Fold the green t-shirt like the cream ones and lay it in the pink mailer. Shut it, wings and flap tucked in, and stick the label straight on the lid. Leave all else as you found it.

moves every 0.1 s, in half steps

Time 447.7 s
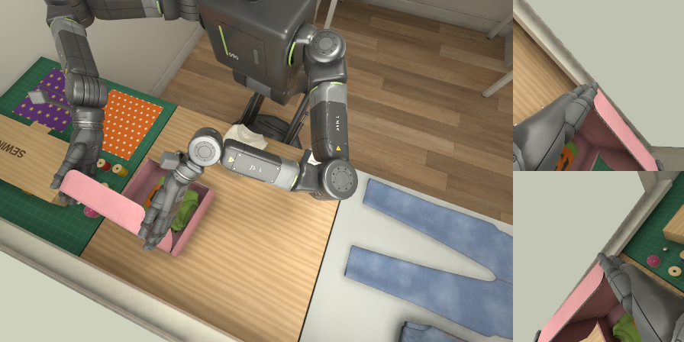C569 R406631289555525420420544459030t557603575i527643597m504653602r486644599l461621587e373604411 L429631278403525498487456589029t555396574i527357597m505347602r484355597l461378586e544635291

R524522525498496497500r496500499e490548514 L509522532l498500499e506534508
R523520523498496497500t501500500r495500498e491552516 L510520529501502504500t499500501l499501501e502546513
R523522523498498497500t499500501r495499499l499499501e493552514 L508520531501502504500t499500501e499554517
R522522522496498498500t499500501r496499498l499500500e494550513 L508522531t498500502e501546516
R522522522r496500497e497550514 L508522531501502502500e501542516
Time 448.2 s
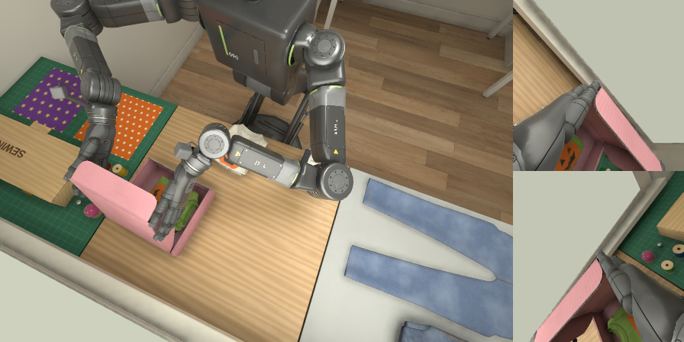C569 R409635295555524420420542458030t560603573i527643597m505653602r481645598l461622587e371615415 L432635283403524497486458590030t560397573i527357597m505347601r483356598l460378586e545644294

R520524523t497500502r498498499l499500500e497550514 L507524529r498503503e501546519
R519526521498498497500m499500500r499500498l499500500e500546514 L506526527501504502500t494499502l500499499e502548521
R517530518t494501503r500500499l499500500e499542513 L505530526502504503500t493499503e504548521
R518530517499496498500t491502503m499499501r500499500l500501499e501538512 L504530524502504503500t490498503e506542520
R517532515501496497500t489502504e502536513 L503532522t490498504r498503504l500499499e506540520
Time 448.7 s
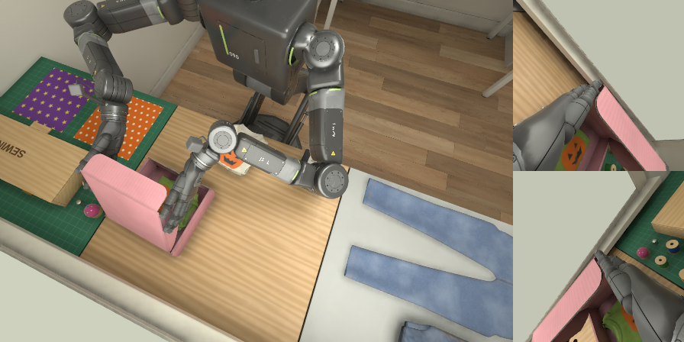C569 R412640301554523419419540457031t562602572i527643597m505654601r482646593l460623586e371625419 L435641288403523496487460590030t558396573i527357597m505347602r482356598l460378585e546653298

R515528512t488502504r500499502 L501524519501504502500t491499504r498503504e504530517
Rt487502504m499499501r499499503l500500499 L497514514t493500504r498502502
Rt490501504r500499503 Lr499502502
Rr500499503
Rt491501504r501498503 Lr500500501
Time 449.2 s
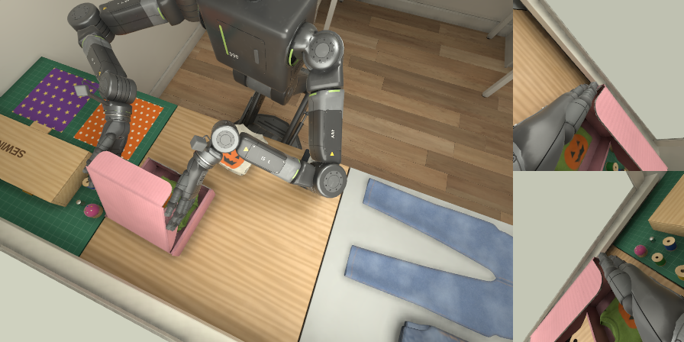C569 R412642302554522419419540457029t555604574i527643597m504653602r481645596l460623585e371628420 L436643290403522496487460591028t554395574i527356596m505347602r481357600l460377585e546657300

R509506496t491501504r501498503 Lr501500500
Rt491501504r501501500 Lt496501504
Rt493500504m501500500r501501500 Lr501498497
Rt494500503r501500501 Lt497501504r501500500
Rt494500503r500499501 Lt499502504r501499499
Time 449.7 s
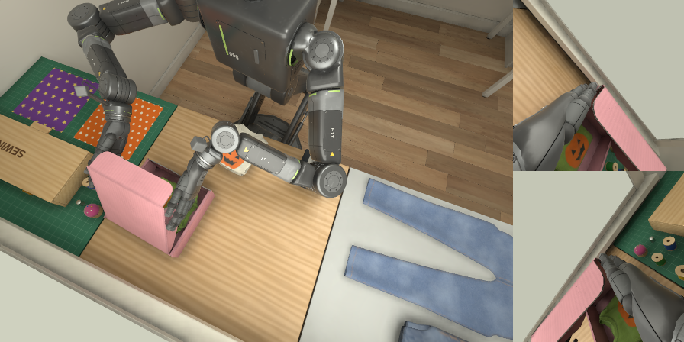C569 R412642302554522419419541457028t552605575i527643597m504653602r483646597l460623585e371628420 L435643290403522496487460591028t553395574i527356596m505347602r482356598l460377585e547657300

hold
Rt496499503
Lt500502504
Rt498499503
L494502506t500503504
R511506498t499499503 L493504507502504499500
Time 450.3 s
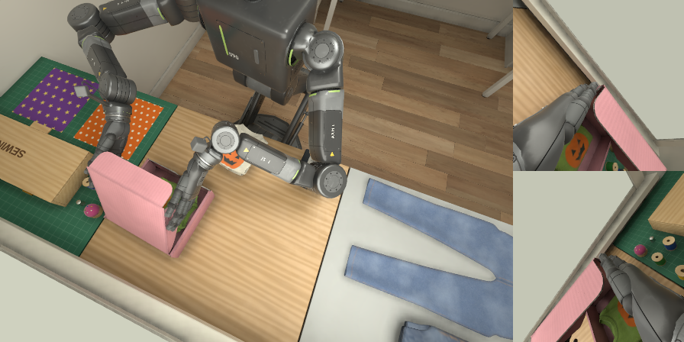C569 R412643302554522419420541457028t553605575i527643597m505653602r482645597l460623585e371628420 L436643290403522496487459590028t554395574i527357597m505347602r482355598l460377585e547657300

Re505500497 Lt500503505e501494504
Rt496499503e506494498 Le506488508
Rt496499503e509488499 L494502506e509482513
R511506498t498498503e512486499 Lt501503504e511480517
Rt500498503e512482499 Le512476518
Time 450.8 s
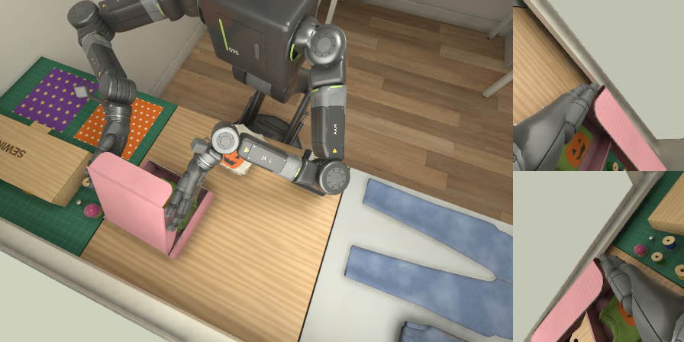C569 R412643302555522419420541457028t553605574i527643597m505653602r482645597l460623585e373626421 L436643289403522496487459590029t554396575i527357597m505347602r482355598l460377585e549655303

Rt498499503e514478500 Lt501503504e512470521
Rt498499503e514478500 Le512468521
Rt498499503i500501500e516478499 Lt501503504e512468521
Rt500498503e516480499 Le509470521
R512504497e515478497 L494502509t501503503e507468522
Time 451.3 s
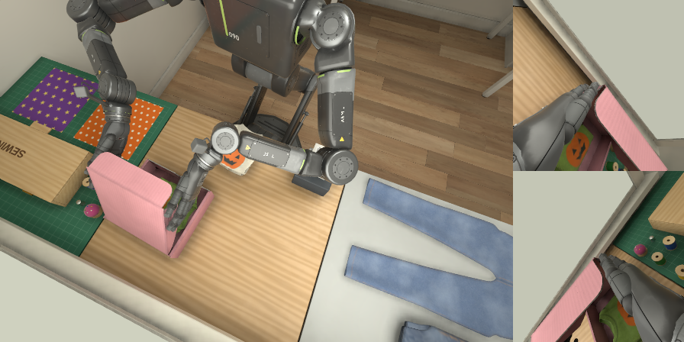C569 R412643302555522419420541457029t553605575i527644596m505653602r482645597l460623585e376621423 L436643289403522496487458590029t555396575i527357597m505347602r482355598l460377585e552647308

Re515478497 Le507468522
Rt501498503i500499500e516478499 Le506466520
Re516480499 Lt503503503e505468518
R512502499t499499503e515482497 L494500509t504503503e503470515
Rt500499503e512484497 Le502476513
